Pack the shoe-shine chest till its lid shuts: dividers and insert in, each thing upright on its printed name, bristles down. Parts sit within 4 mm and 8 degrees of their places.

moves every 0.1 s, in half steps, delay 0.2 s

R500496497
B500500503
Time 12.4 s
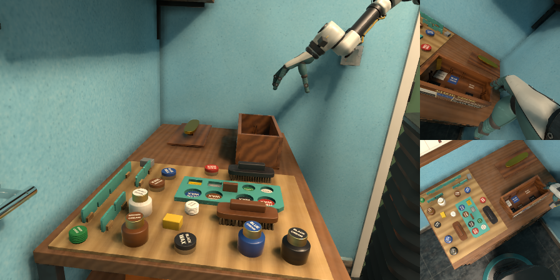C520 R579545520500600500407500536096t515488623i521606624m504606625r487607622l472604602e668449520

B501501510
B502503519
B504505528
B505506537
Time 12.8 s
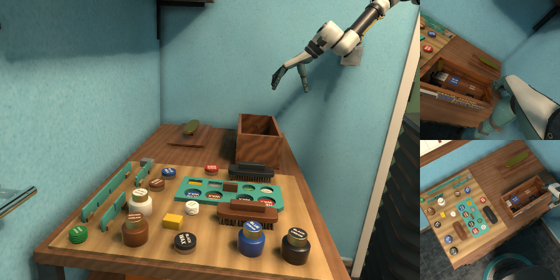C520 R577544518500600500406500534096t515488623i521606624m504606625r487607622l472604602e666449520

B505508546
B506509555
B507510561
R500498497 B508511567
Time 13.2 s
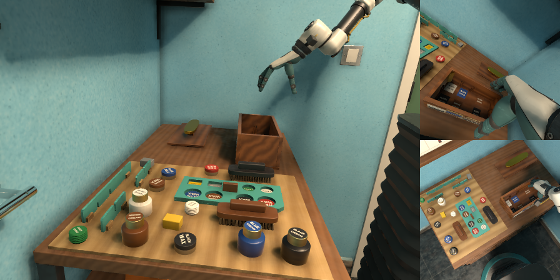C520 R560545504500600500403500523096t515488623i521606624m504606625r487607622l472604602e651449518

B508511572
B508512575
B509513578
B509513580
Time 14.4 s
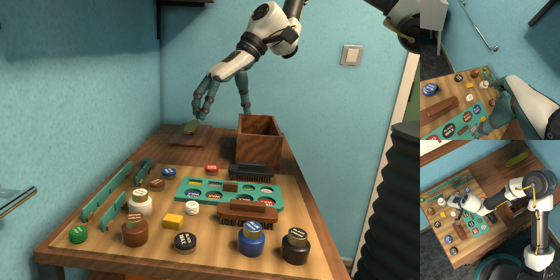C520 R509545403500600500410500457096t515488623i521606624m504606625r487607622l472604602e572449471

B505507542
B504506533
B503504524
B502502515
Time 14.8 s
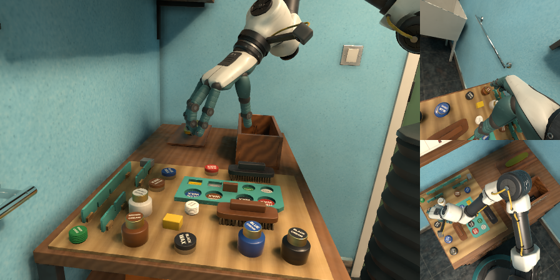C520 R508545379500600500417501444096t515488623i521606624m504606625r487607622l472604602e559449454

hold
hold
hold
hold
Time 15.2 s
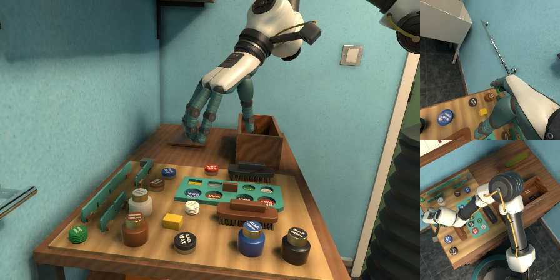C520 R508545372500600500419500441096t515488623i521606624m504606625r487607622l472604602e556449448

hold
hold
R500496500
R495494507500500503500
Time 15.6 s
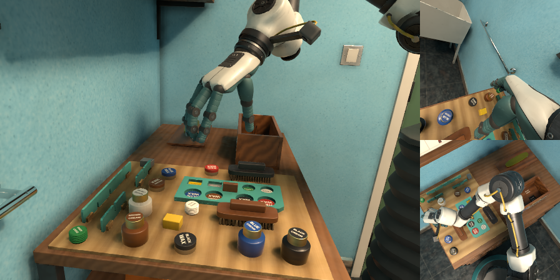C520 R508545373500600500419500441096t515488623i521606624m504606625r487607622l472604602e556449448

R487492513499502506500
R480488519500502510500
R473486524502504512500
R468486531502504512500
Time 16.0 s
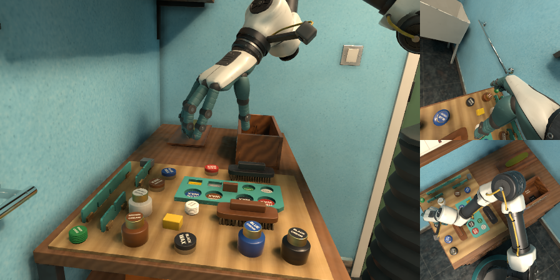C520 R506544375497600500419498442096t515488623i521606624m504606625r487607622l472604602e556451450

R465486539501506514500
R461486547503508516500
R461490553504508517500
R461492557505510516500
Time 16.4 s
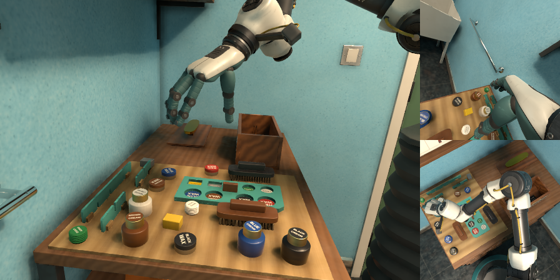C520 R497541383488599501417490445096t515488623i521606624m504606625r487607622l472604602e557457459

R462498564507512515500
R465502567509512514500
R469508569509514511500
R476516569510514510500
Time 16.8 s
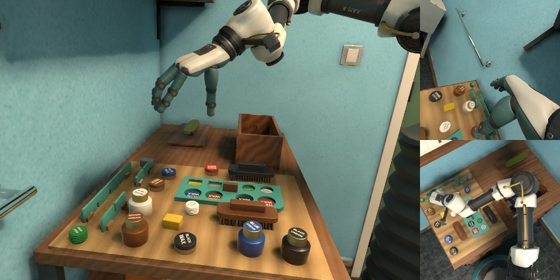C520 R488541396477597507415483451096t515488623i521606624m504606625r487607622l472604602e560470470

R482522566511514507500
R488530564511516504500
R494534559513514500500
R499540552512514496500
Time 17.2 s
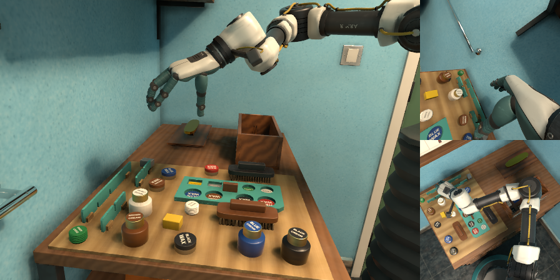C520 R483545412472595516411481459096t515488623i521606624m504606625r487607622l472604602e565490479

R504542543511512494500e524582501
R510544538511510494500e525594495
R514544530509508492500e520584489
R515540521508508491500e518568488
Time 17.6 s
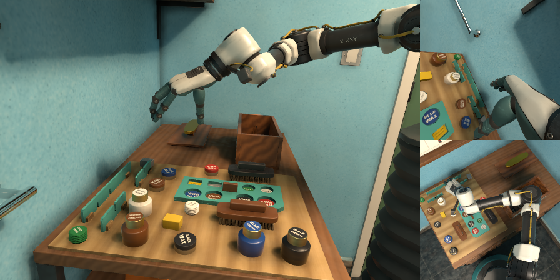C520 R483554424478594526407487466096t515488623i521606624m504606625r487607622l472604602e569507481

R517540515508506491500e519562485
R516534510506504492500e513550484
R515528506506504492500
R513522503504502492500
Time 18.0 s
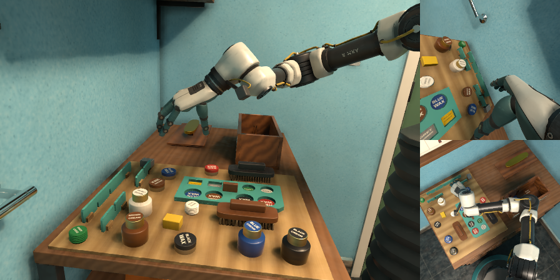C520 R486564429485593532405495470096t515488623i521606624m504606625r487607622l472604602e573524478

R510514500
R506506501502500499500
R504502499502500499500
hold
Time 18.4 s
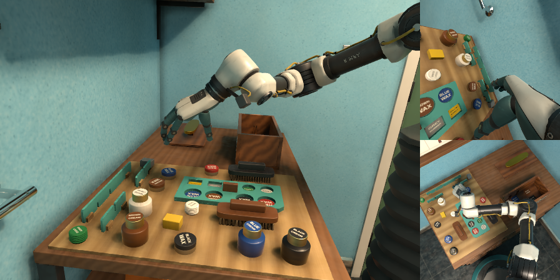C520 R488568430490593535404500472096t515488623i521606624m504606625r487607622l472604602e575531476

hold
hold
hold
R500496497
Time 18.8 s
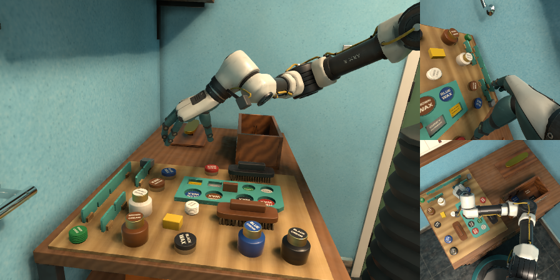C520 R489569430490593535404501472096t515488623i521606624m504606625r487607622l472604602e576532475

R502494496
R502494496
hold
hold
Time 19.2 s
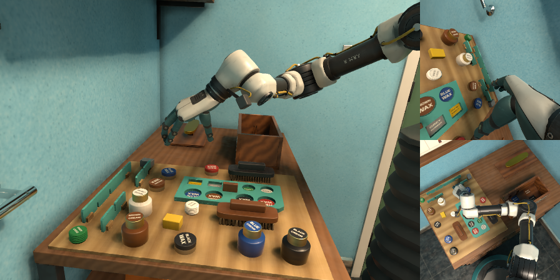C520 R489568430490593535404500472096t515488623i521606624m504606625r487607622l472604602e575532475

hold
hold
Ri501500500r500487501l500497502
Ri502500500m501500500r500460494l502476507
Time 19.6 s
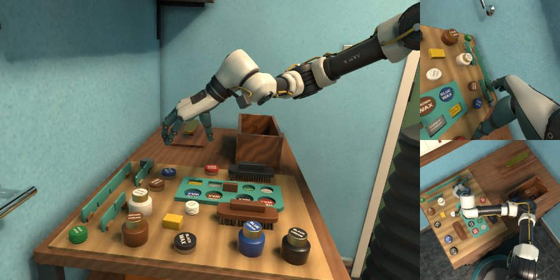C520 R489568430490593535404501472096t515488623i521606624m504606625r487607622l472604602e575532475

Ri502500500m502500500r502440468l506444494
Rm502500500r503451451l507440465
Rr503477455l504464454
Rl501492468
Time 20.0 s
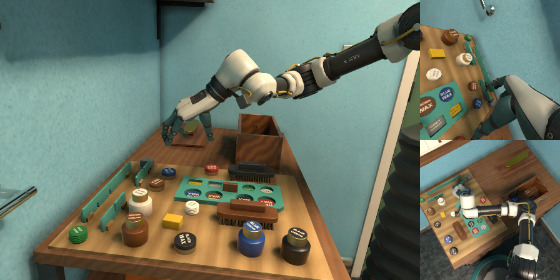C520 R489568430490593535404500472096t515488623i523605624m505606625r488551602l476559604e575532475

Rl500501486
Rt500502501i500497501m500498500r500500497
R490500503500504500500t500512501i500485501m500488500
R474506509500510500500t500511501
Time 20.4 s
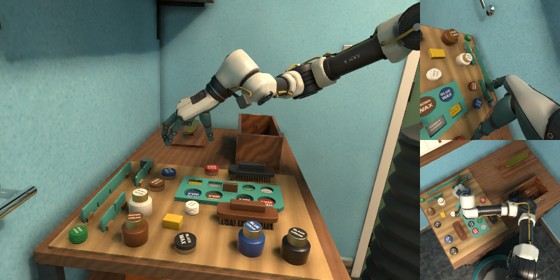C520 R489568430490593535404500472096t515488623i523605624m506606625r490540568l478539562e575532475

R454514517500516500500t500513501i501489500m500488500
R436520526500522500500t500512500i501490500m500488500
R423524532500526500500t500512500i500489500m500488500
R418524533501528502500t500511500i500489500m500488500
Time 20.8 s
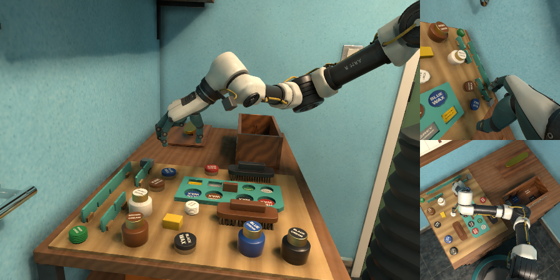C520 R481571433494593535402501481074t515502625i524589626m506592625r490540566l478539560e574541467

R420524532501528502500t500511500i500488500m500488500
R424522531500526503500t500510500i500488500m500488500
R437524528503522503500t500509500i500494500m500488500
R454532522503518503500t500509500i500494500m500495500
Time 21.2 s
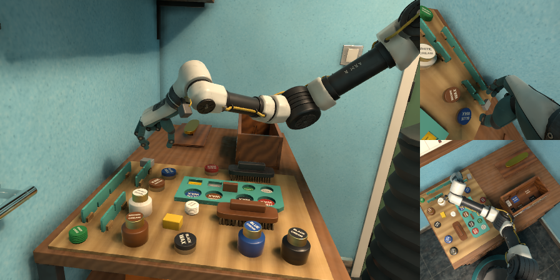C520 R464577441502594535400502501043t515516625i524574626m506576625r490540566l478539560e565547446

R470534514t500503500m500496500
R488528507500504503500t500504500
R500518503t500506499i499496499m500495499r500500499l500501499
Rt500502500i500500499m500499500
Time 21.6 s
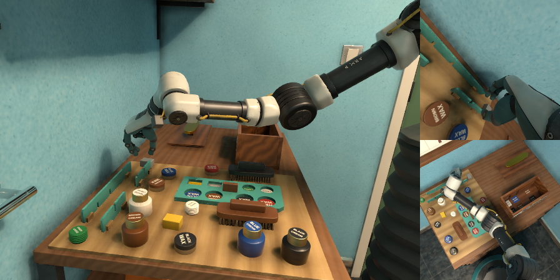C520 R454584444505594535401501512027t515525625i524566626m506568626r490540566l478539560e557543432

R503498500501500502500i500501500
R503496500
hold
R506502501r500500501
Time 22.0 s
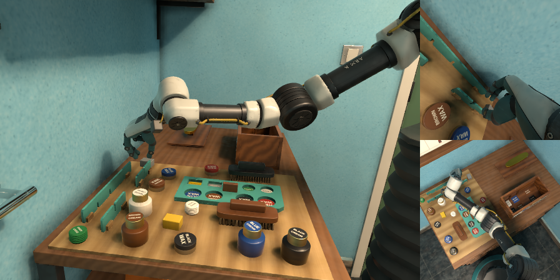C520 R454586445505593535401500512023t515528625i524566625m506566625r490540566l478539559e557544431

R508514504503502500500
R508528504
R508536501
R507532502
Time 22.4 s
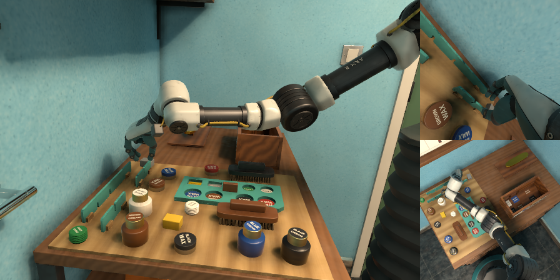C520 R455589445505593536401500513024t515527625i524566626m506566625r490540566l478540559e557544431

R506524501
R504512499
R504504499
hold
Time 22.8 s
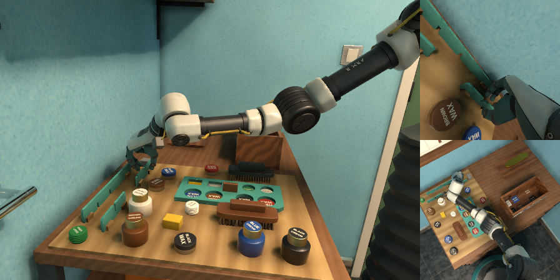C520 R456596445505593536401500513024t515527625i524566626m506566625r490540566l478540559e558545429

hold
hold
hold
hold
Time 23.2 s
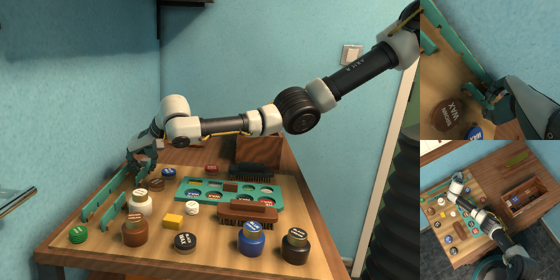C520 R456597445505593536401500513024t515527625i524566626m506566625r490540566l478540559e558546429

R504494502
hold
R506494501
hold
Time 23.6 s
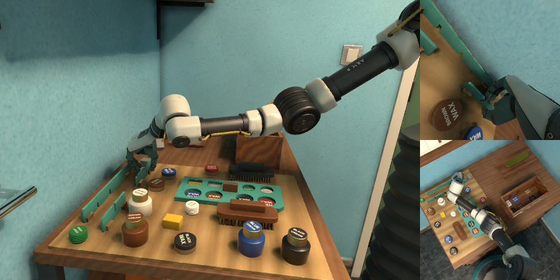C520 R456597446505593536401500513024t515527625i524566626m506566625r490540566l478540559e558546429

hold
Rt500506500i500494500m500495500
hold
Rt500506500i500494500m500494500
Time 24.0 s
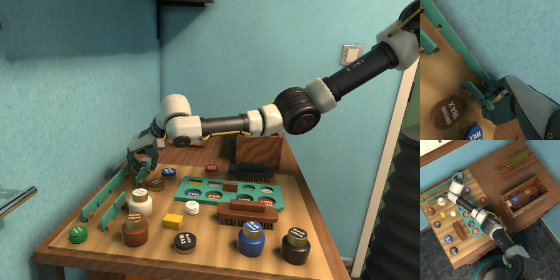C520 R456597446505593536401500513023t515527625i524566626m506566625r490540566l478540559e558546429

Rt500505500i500494500m500494500
Rt500505500i500494500m500495500
Rt500505500i500494500m500494500
Rt500506500i500494500m500494500
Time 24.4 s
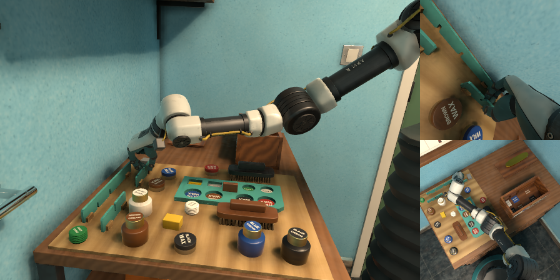C520 R456597446505593536401500513008t515535625i524558626m506558626r490540566l478540559e558546429

Rt500502499i500497499m500499499
R503496500t500506497i499497498m500499498r500501499
Rt501509497i499497498m500498498r500500497l501500497
R503492500
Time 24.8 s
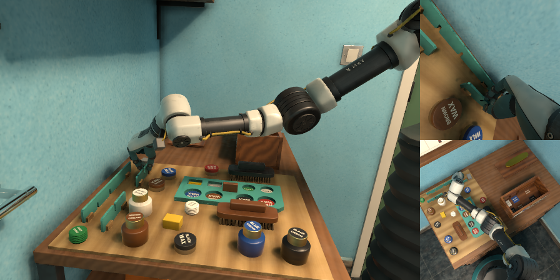C520 R456597446505593536401500513002t515537625i524554626m506555626r490540566l478540559e558546429

R504476499i499496499m500496499r500500497
R507456502500502500500r500500497l500500498
R516438513500512500500i499495498r500500497l500500498
R526426528500524500500
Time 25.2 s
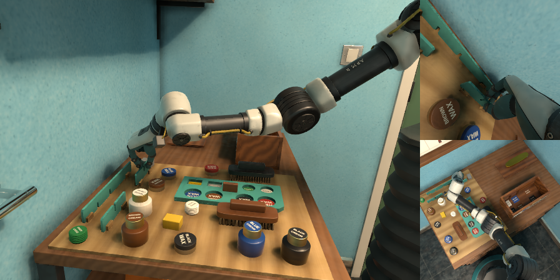C520 R456594446505593536401500513001t515539625i524555626m506555626r490540563l479540556e558546430

R533426537501532502500r500501497l500501498
R537430542501536502500
R538432544500536500500
R537432542500536500500r499501499l500501499
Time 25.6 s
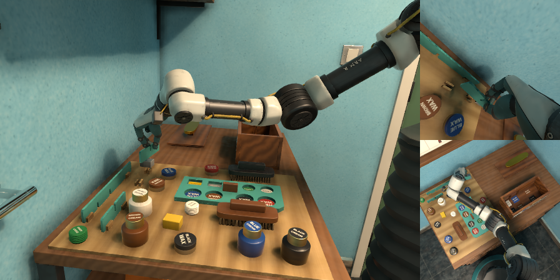C520 R461580452510593535405499531001t515538625i524554625m507555626r491540559l479540554e559545437

R533442537500532500500
R528450531502526499500
R522460524502520499500
R514472514500514500500
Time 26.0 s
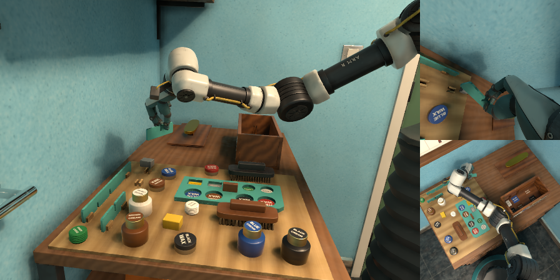C520 R468567460518593532416498554001t515538625i524554625m507555626r490541558l478541553e559541444

R509484508
hold
R504496499502500499500
hold
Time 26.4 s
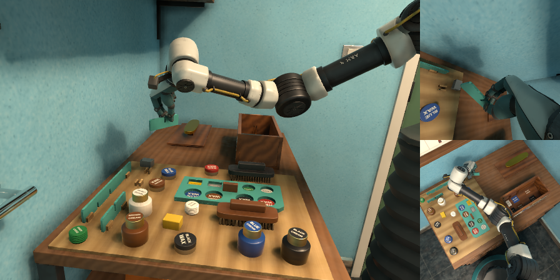C520 R471562463520593530420498560001t515538625i524554625m507555626r490541558l478541553e558539446

hold
hold
B502504493
B506511480
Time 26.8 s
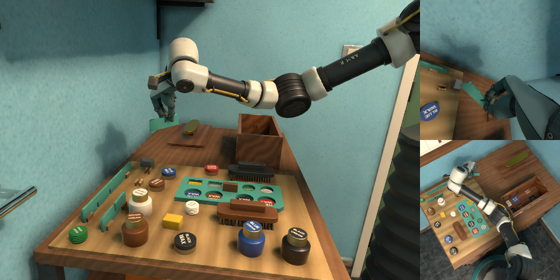C520 R471563463521593531420498560001t515538625i524554625m507555626r490541558l478541553e558539446

B511518465
B515524453
B518530443
B521534434
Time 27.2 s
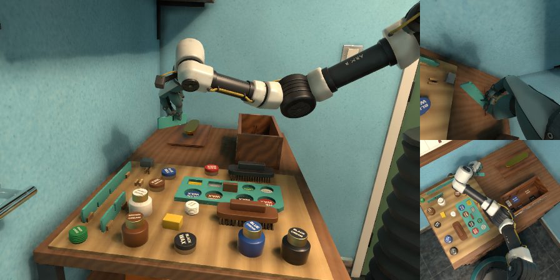C520 R478563471523593529425498566001t515538625i524554625m507555626r490541558l478541553e562539446

B523536429
B524537427
B523536429
B521534434
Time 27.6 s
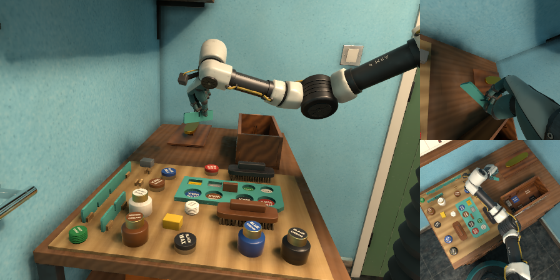C520 R500562485529593524440498580001t515538625i524554625m507555626r490541558l478541553e576539445

Rt502508498m499496498r500501499 B519530441
B515525451
B511518464
B507511478
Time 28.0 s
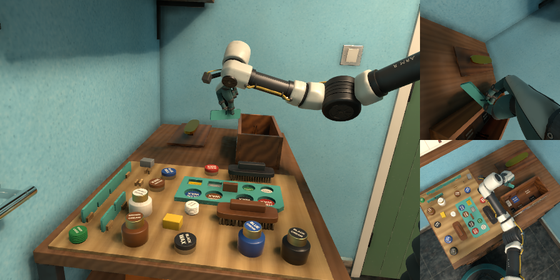C520 R523562495533593518457498590001t516538625i524554625m506555626r490542558l478541553e591539441

hold
R503498500
hold
hold
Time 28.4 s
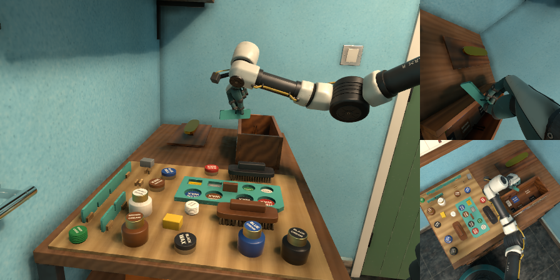C520 R530563498534593516462498592001t516538625i524554625m506555626r490542557l478541552e596539439

hold
R512494498500506500500
R523496507500514500500
R537496514500522500500
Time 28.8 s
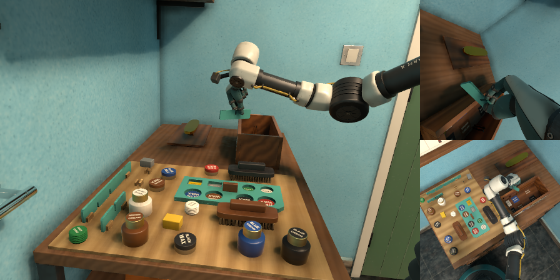C520 R530563498534593516462498593001t516538625i524554625m506555626r490542557l478541552e596539439

R547496516501528502500
R554496518503532500500
R555494517502534499500
R555494517500536500500
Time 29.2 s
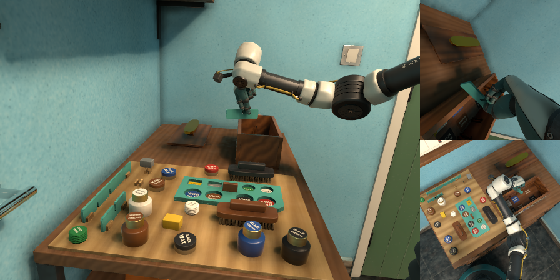C520 R538563501535593510479497598001t516538625i524554625m506555626r490542557l478541552e598538442

R552496517500534500500
R548504515500530500500
R540510511500524500500
R525518505502514499500
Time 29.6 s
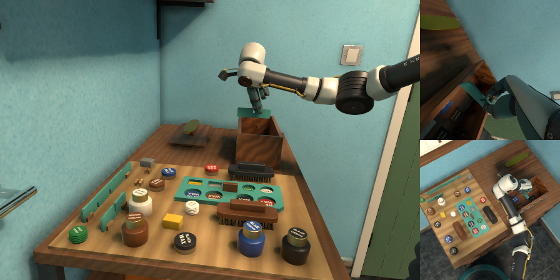C520 R549563505537593501505497600001t516538625i524554625m506555626r490542557l478541552e602535446

R511520501502506499500
R503512497
hold
hold
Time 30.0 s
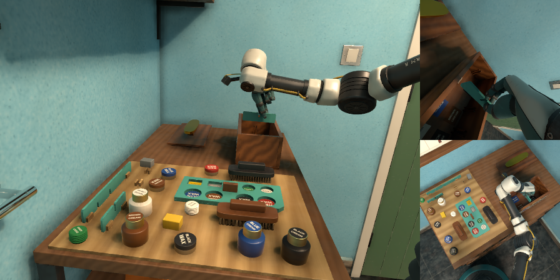C520 R553567507537593498514496599001t516538625i524554625m506555626r490542557l478541552e604535447

R503496497
hold
R502498499
R500502497499496498500
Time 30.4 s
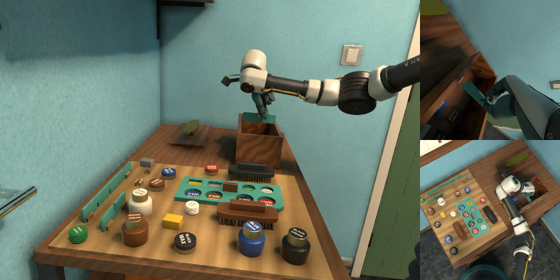C520 R553567506537593498514496599001t516538625i524554625m506555626r490542557l478541552e604535447

R500510497499494498500
R500522497
R502532496
R502540496
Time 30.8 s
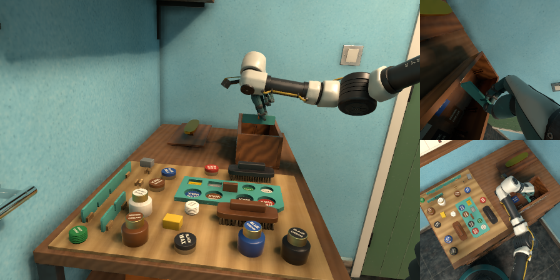C520 R553570507538593499511497599001t516538625i524554625m506555626r490542557l478541552e605536446

R503542497
R503536497
R502528496
R500520497
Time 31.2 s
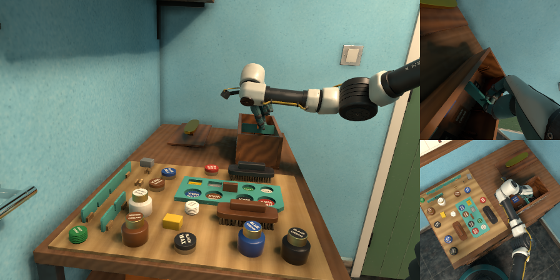C520 R553579506538593498511497599001t516538625i524554625m506555626r490542557l478541552e604539444

R500516497
R502514496
hold
hold
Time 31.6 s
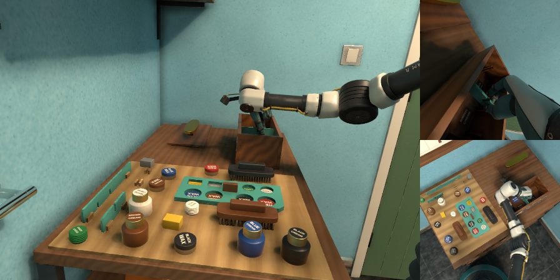C520 R553583506538593499511497599001t515538625i524554625m506554625r490542557l478541552e603541442

hold
R503494497
R503488497
R501486502
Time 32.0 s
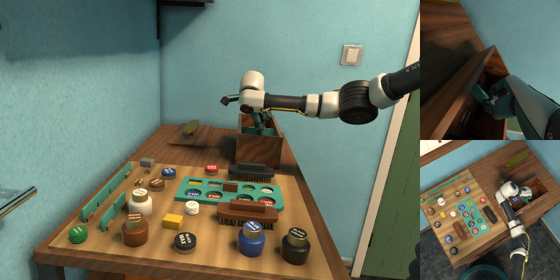C520 R553583506538593499511497599001t515538625i524554625m506554625r490542557l478541552e603541442

R501488504503498500500
Rt501509497
R503500497
R503506497
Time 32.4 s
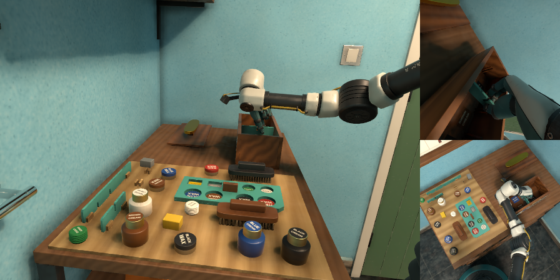C520 R553582507538593500510496599001t516538625i524554625m506554625r490542557l478541552e604540443

R503512497
R500514497
R500512497
R503506497
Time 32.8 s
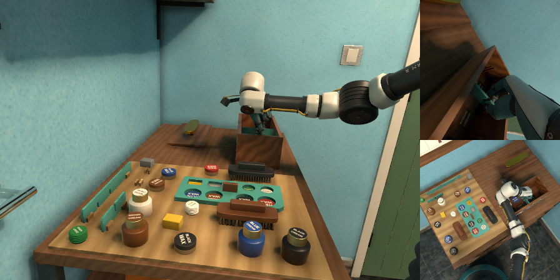C520 R553584507538593500510496599001t516538625i524554625m506554625r490542557l478541552e604541442

hold
hold
hold
R500512497
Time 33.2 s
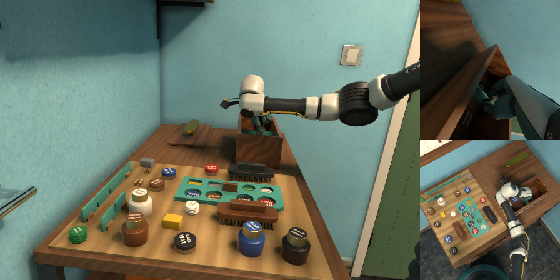C520 R553586507538593500510496599001t516538625i524554625m506554625r490542557l478541552e603542441

R500528497503502500500
R502540496
R502542496
R500534497
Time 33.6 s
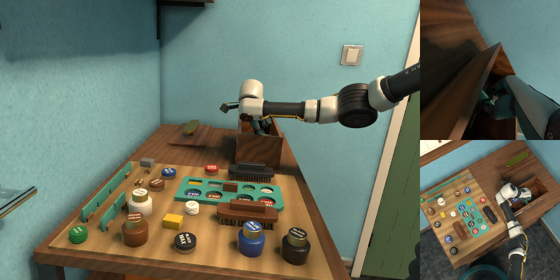C520 R553591507538593500511495599001t516538625i524554625m506554625r490542557l478541552e602543440

R502524496
R503510497
hold
hold
